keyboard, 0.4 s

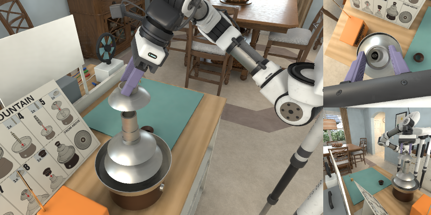R -80 266 428, -51 86 -9, -17 0 99, 45. Base. Camera 654, 0 62 79, 100 0 0

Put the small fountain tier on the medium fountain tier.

> a1 f36 s16 q2 x15
